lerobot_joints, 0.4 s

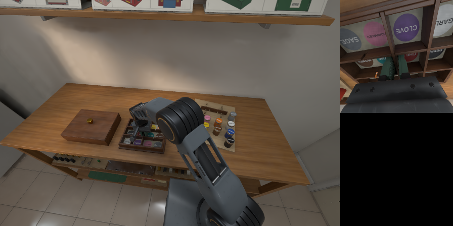R joints -47 44 88 0 48 -133, 411 378 922, 0 0 -100, 0 100 0, 14. Torso joints 543. Base. Camera 18 177 1569, 66 8 -75, 13 -99 0
{"j1.pos": -47.2, "j2.pos": 43.7, "j3.pos": 88.4, "j4.pos": -0.1, "j5.pos": 48.0, "j6.pos": -132.8, "grip.pos": 15, "t1.pos": 543.3, "forward.pos": 0.0, "left.pos": 0.0, "turn_left.pos": 0.0}

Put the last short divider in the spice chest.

{"j1.pos": -44.3, "j2.pos": 36.5, "j3.pos": 89.6, "j4.pos": -0.1, "j5.pos": 54.0, "j6.pos": -134.7, "grip.pos": 19, "t1.pos": 543.3, "forward.pos": 0.0, "left.pos": 0.0, "turn_left.pos": 0.0}
